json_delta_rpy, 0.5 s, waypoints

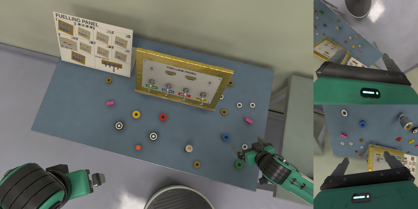R 436 -348 277, 56 -1 -83, -1 100 -1, 110. L 447 241 731, -1 0 -100, 0 100 0, 110. Base. Camera 432 51 1324, 25 -7 -97, -27 -96 0

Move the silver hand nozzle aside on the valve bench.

{"right": {"position": {"x": -3.5, "y": 0.6, "z": 0.9}}, "left": {"position": {"x": -4.6, "y": 0.8, "z": 1.3}, "rotation": {"roll": 0.0, "pitch": -0.2, "yaw": -0.1}}, "base": {"forward": 47.6, "left": 86.3, "turn_left": 9.1}}
